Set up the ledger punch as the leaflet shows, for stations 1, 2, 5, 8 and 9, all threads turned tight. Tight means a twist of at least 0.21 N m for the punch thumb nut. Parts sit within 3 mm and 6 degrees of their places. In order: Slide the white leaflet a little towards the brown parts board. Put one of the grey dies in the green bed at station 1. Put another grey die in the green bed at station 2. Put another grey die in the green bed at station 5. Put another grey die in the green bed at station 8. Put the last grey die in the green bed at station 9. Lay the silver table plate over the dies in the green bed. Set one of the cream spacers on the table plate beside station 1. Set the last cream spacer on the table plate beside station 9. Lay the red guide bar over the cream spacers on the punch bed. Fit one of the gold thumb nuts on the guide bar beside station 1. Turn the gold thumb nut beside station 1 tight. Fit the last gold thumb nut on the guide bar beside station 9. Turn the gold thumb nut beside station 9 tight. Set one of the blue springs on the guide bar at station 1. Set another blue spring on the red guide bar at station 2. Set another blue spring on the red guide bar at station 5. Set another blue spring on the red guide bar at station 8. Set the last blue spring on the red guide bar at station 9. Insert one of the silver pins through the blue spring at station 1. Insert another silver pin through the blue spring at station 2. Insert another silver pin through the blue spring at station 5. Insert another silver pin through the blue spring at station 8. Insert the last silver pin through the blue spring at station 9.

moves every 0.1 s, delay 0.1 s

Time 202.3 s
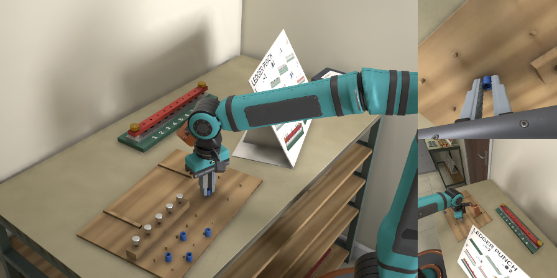C533 R502713511500600500419500442015

R501483502
R500471514500497500500
R498462529500493500500
R496461550500485500500
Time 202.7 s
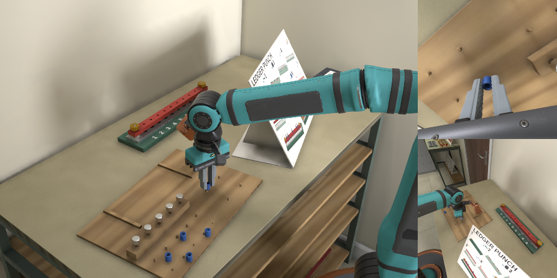C533 R502706513500600500420500441015

R495466565500478500500
R494475576500470500500
R494480580500466500500
R494484581501462500500
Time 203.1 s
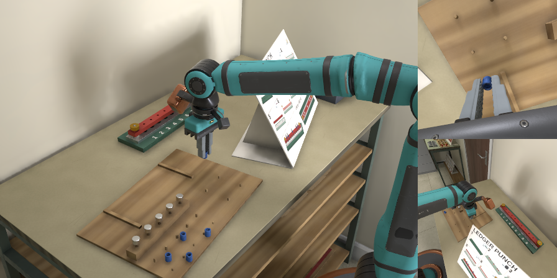C533 R500695535500600499439499421015

R494487581501460500500
R494489581501458500500
R494492582501457500500
R494494582501456501500
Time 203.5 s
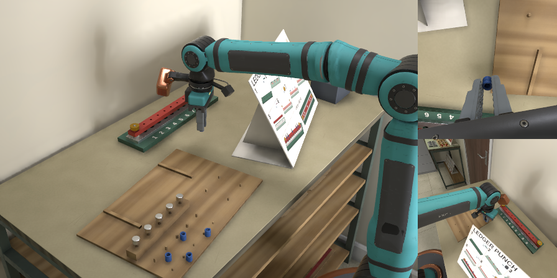C533 R497691563500600499482499402015

R494496581501456501500
R494497581500457500500
R494499581501458500500
R493501582501460500500
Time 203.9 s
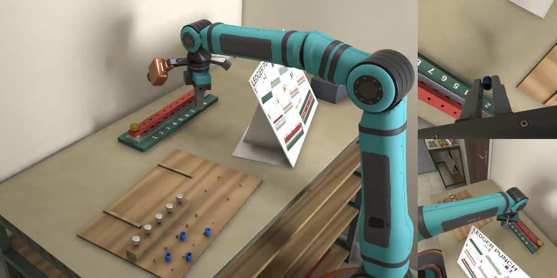C533 R495690592500600499534499406015

R494503581501462500500
R494505581501466500500
R494509578500471499500
R494513569501479500500
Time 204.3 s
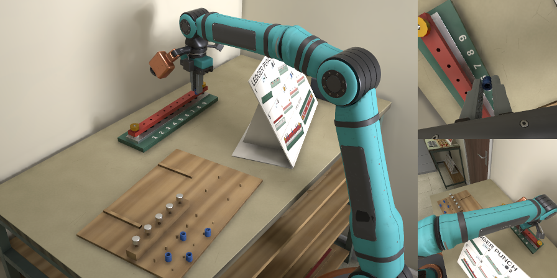C533 R492691620500600499572500430015

R495516557501486500500
R497516538501493500500
R498514522
R499510509
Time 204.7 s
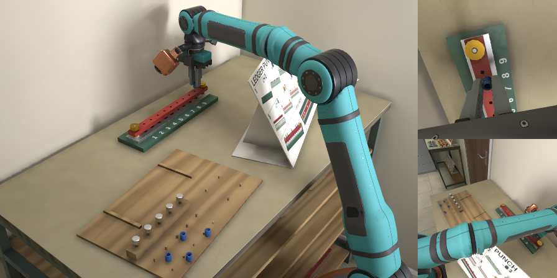C533 R490697639500600499582500443015

hold
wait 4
R500498498
R500498497
hold
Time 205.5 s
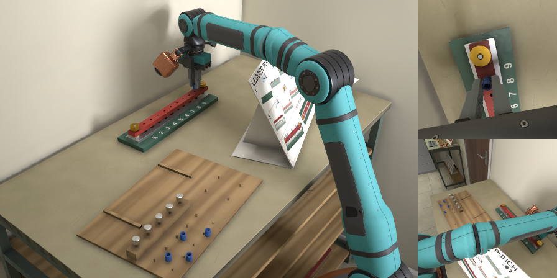C533 R490699641500600499582500443015

hold
hold
R500501499
R500503499
R500505499
